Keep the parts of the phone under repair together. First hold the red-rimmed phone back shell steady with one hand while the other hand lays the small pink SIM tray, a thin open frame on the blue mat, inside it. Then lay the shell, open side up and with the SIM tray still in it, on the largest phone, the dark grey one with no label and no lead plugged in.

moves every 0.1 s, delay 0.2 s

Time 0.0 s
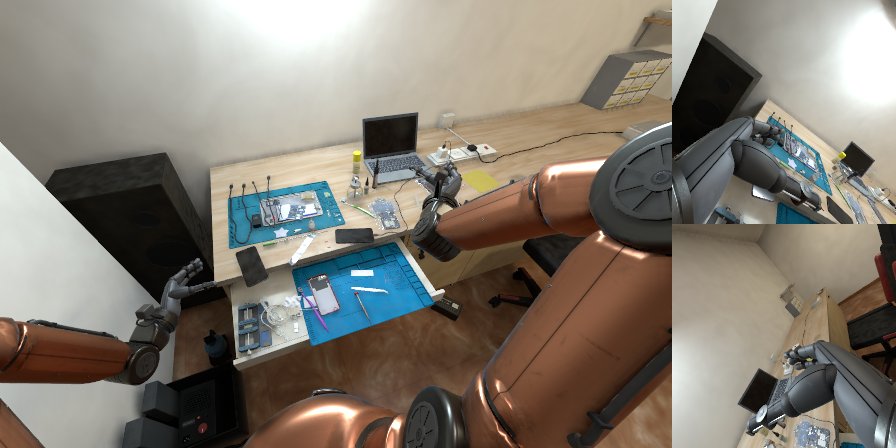C546 R557588382469497595594513532080t513490603i518589604m503590605r489590602e567531286 L421640342573506568568486428080t513510603i518411604m503411605r489410602e397565269

hold
R500502500 L500502500
R500507500e500508500 L500507500e500508500
R500515500e500515499 L500514500e500515499
R500521500e500521500 L500521500e500521500
R500525500e501523504 L500525500e499525502
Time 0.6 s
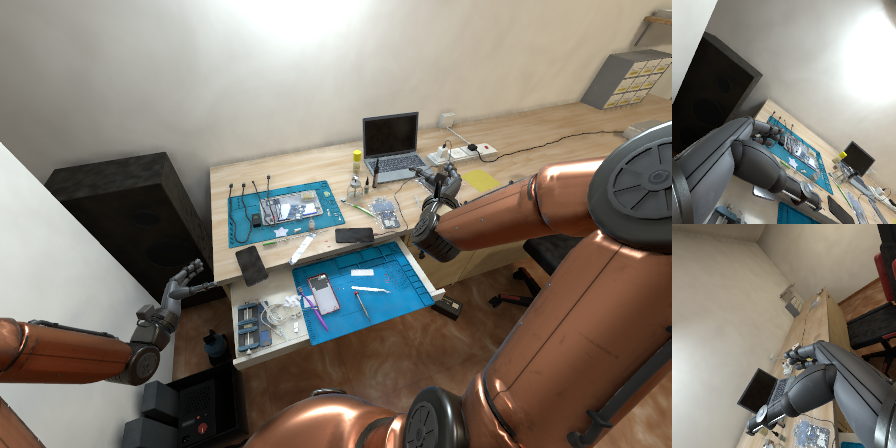C546 R557589382469497595594513531080t513490603i518589604m503590605r489590602e567532287 L421640342573506568568486428080t513510603i518411604m503411605r489410602e397565269

R500525500e501523504 L500525500e499525502
R500522500e500521501 L500522500e500522500
R500519499e500520499 L500519499e500520500
R500518499e500520499 L500519499e500519500
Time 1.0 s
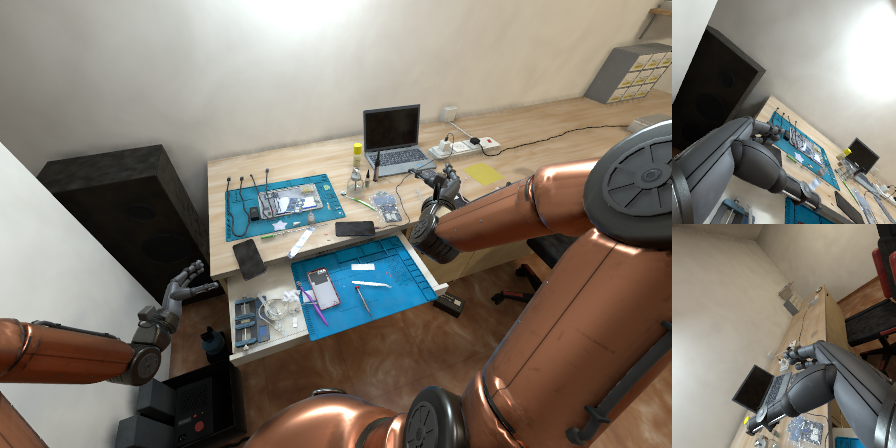C546 R557590382469498595594513532080t513490603i518589604m503590605r489590602e567531288 L421642342573506568568486428080t513510603i518411604m503411605r489410602e397565270

R501520499e500520500 L500520500e500521500
R500520500e500520500 L500520500e500521500
R500519500e500520499 L500519500e500519500
R500519500e500520499 L500519500e500519500
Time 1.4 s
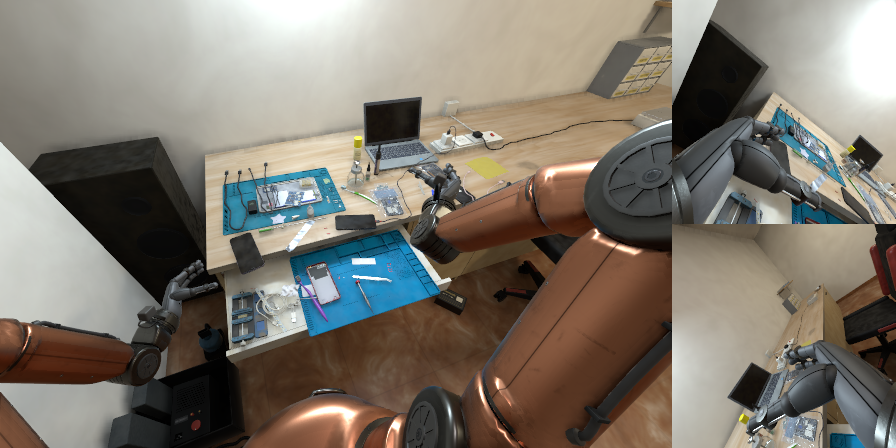C546 R557590382469497595594513531080t513490603i518589604m503590605r489590602e567531288 L421642342573506568568486428080t513510603i518411604m503411605r489410602e396565270

R500517500e499519497 L500517500e501518499
R500511500e498515495 L500511500e502512497
hold
R500500499
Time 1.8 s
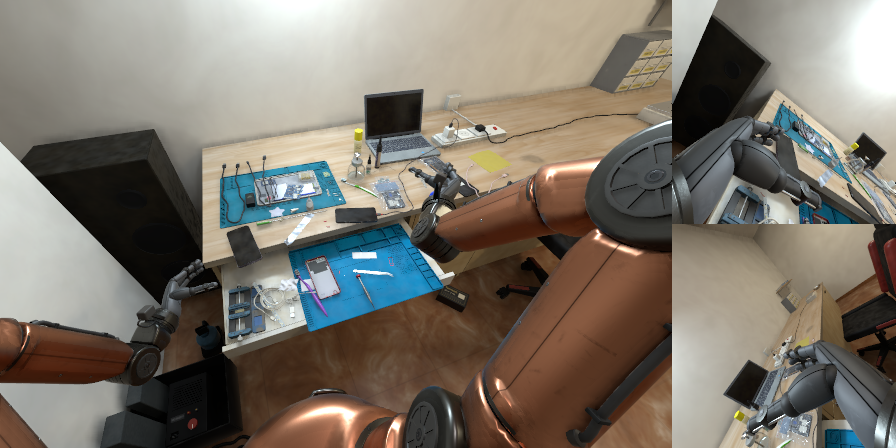C546 R557589382469497595594513531080t513490603i518589604m503590605r489590602e567532287 L421641342573506568568486428080t513510603i518411604m503411605r489410602e397566270

hold
hold
hold
hold
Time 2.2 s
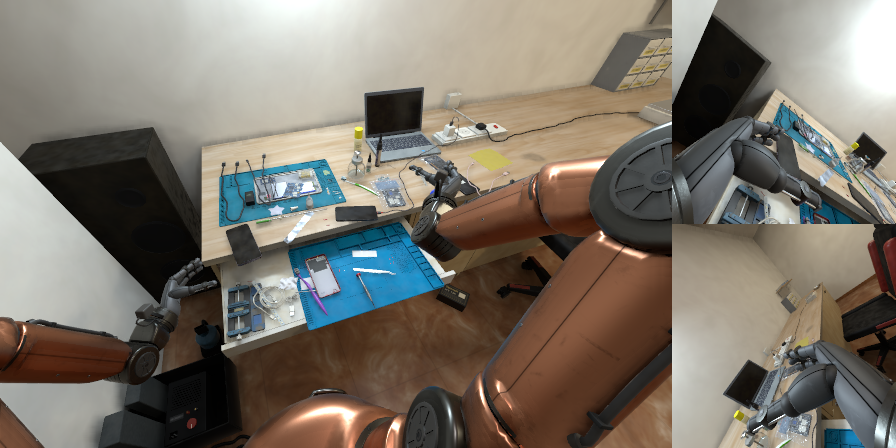C546 R557588382469497595594513532080t513490603i518589604m503590605r489590602e567531286 L421640342573506568568486428080t513510603i518411604m503411605r489410602e397565269

Ri499500500m500492500r500497501
Ri497500500m500471494r500480499
Ri496500500m501453476r501451484
Ri496500500m502458464r502449462
Rm502476467r502467457
hold
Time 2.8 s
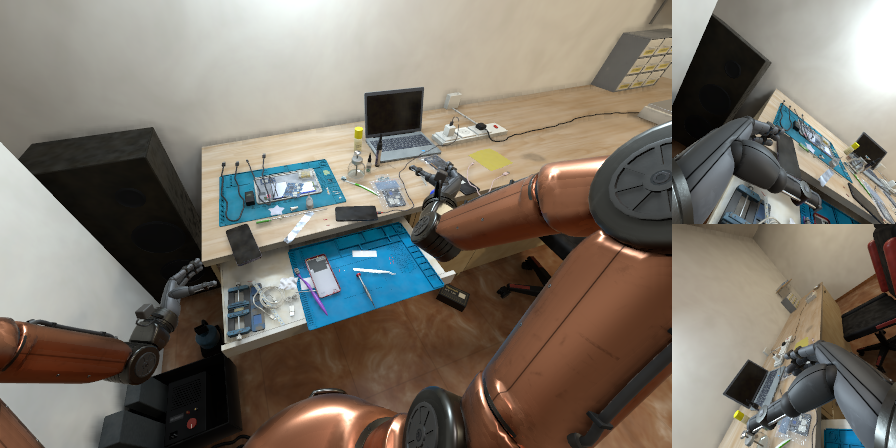C546 R557588382469497595594513532072t513490603i515589604m503560599r489566601e567531286 L421640342573506568568486428080t513510603i518411604m503411605r489410602e397565269

Rm500498493r501499490
Rm500500495r500500495
R500503500499500499500t500507501i500494500 L503500501500502500500
R497514501494501497500t500511498i500488494 L511502507500508500500
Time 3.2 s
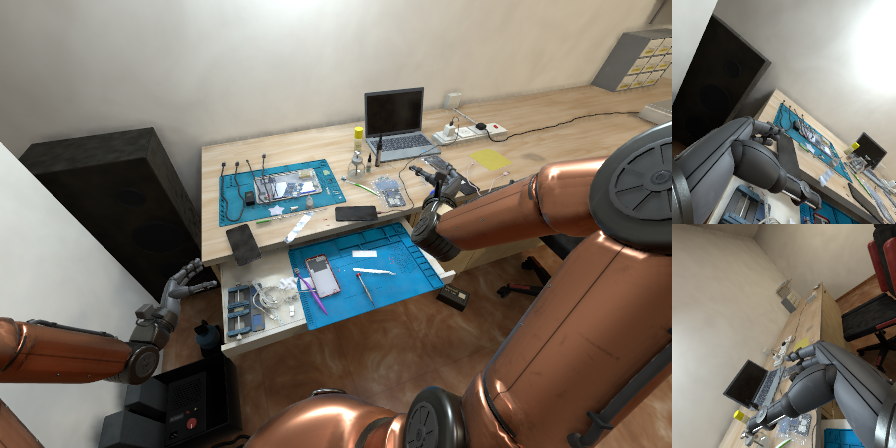C546 R557588382469497595594513532060t513489603i513588604m505536566r492533559e567531286 L421640342573506568568486428080t513510603i518411604m503411605r489410602e397565269

R495525501490503496500t500512494i500488492 L518503512500515501500
R494531502488503495500t500512488i500488487 L521503514499518502500
R495532501487503494500t500511488i500490491 L520503513498518502500
R496532501486503494500t501512492i501490495 L519503513498518503500
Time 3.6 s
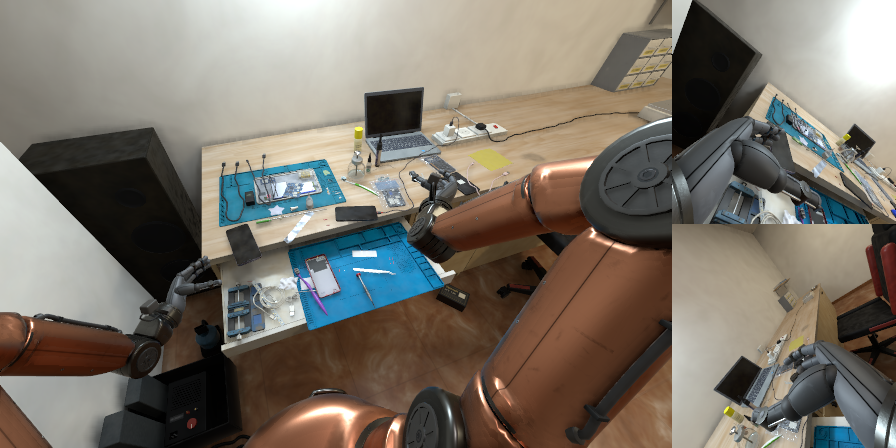C546 R556594382470506595595512529043t513500602i513575600m505537562r491533556e567533289 L425640345580506560560486421080t513510603i518411604m503411605r489410602e398566271

R495532501486503494500t501511497i501491499 L518503512498519503500
R495532502486502494500t501508499i501495500 L517503512498519504500
R496532502487502494500t500503500i501495500 L517503512499518505500
R496532501487502494500 L517504511499518506500
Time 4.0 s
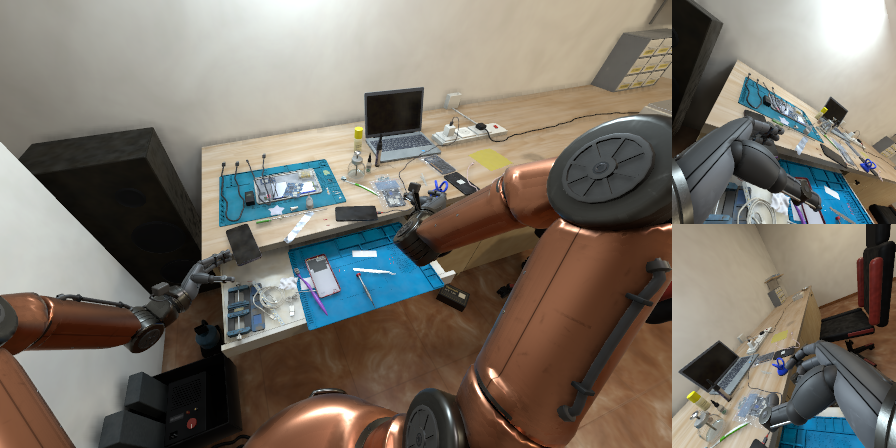C546 R554609383476527593597509522023t514514591i514563592m505537562r491533556e566537297 L434642350593511535536486408080t513510603i518411604m503411605r489410602e400568276

R495533501486502494500 L516504511499518506500
R496532502486502495500t500501500i500499500 L516503511499517506500
R496532502486502495500t500502500 L516503511500517507500
R496533501486502495500e495517519 L516503511500517508500
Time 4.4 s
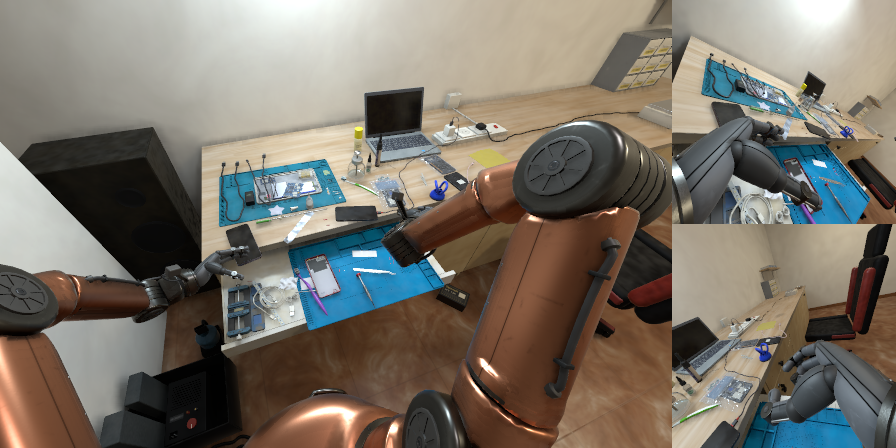C546 R552624383482547586598505518017t514517591i514558592m505537562r491533556e564542306 L442644354598519508511486402080t513510603i518411604m503411605r489410602e405571283

R496533501486502495500t500503499i500496499m500500499r500500499e495518519 L516504510501517508500
R497533502485502496500t500500499i500499499m500499500 L516504509502517509500
R496533502485502496500t501501500i500501500m500500501 L516503510502516509500
R497534502486503496500m500500501 L515504510502516510500
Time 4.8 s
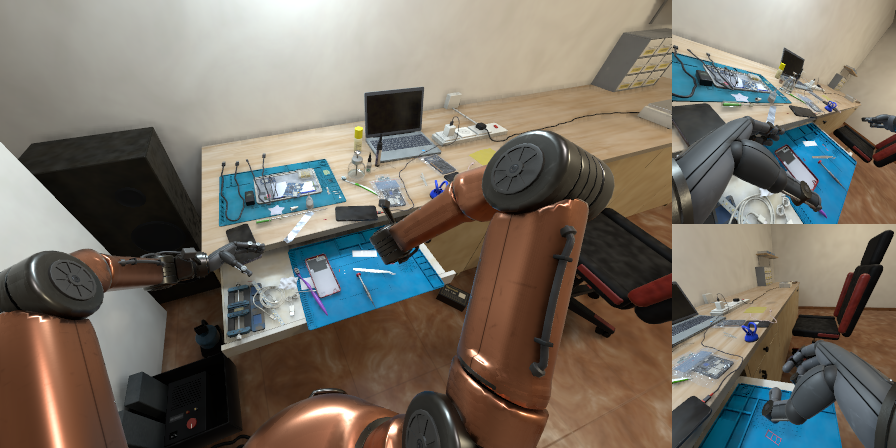C546 R550639384489566575599501514015t514520591i514557591m505537562r491533556e561549314 L448646358594529483487486402080t513510603i518411604m503411605r489410602e412575291

R497535502486503496500t500501500r500500501 L515504509503516510500
R497536502486503497500 L515504509505515510500
R496536502485503498500 L516504508505515510500
R496536502485503499500 L516505508506515510500
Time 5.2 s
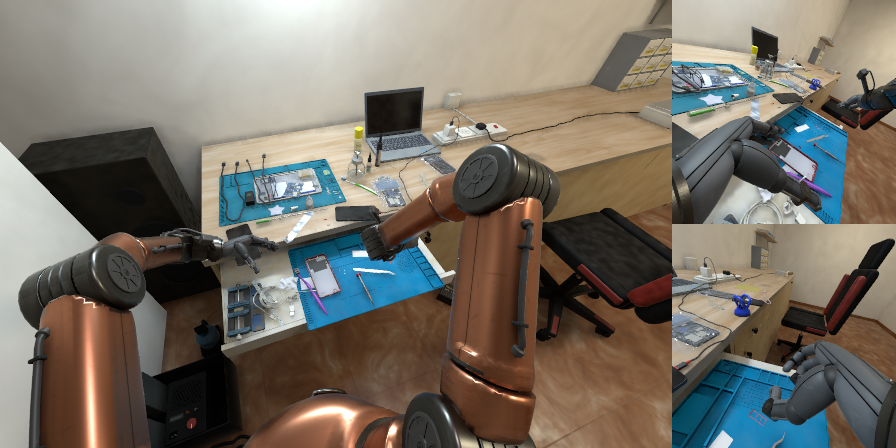C546 R549654384495581559599498511014t514521591i514558591m505537563r491533555e557558322 L455648361582543463465486407080t513510603i518411604m503411605r489410602e421580298

R497536502486503499500 L515505508507514510500
R498535502487503499500e495531514 L515505508507514510500
R498531501489503499500e497528511 L515505507508514510500
R499526501491503500500 L516506507509513510500
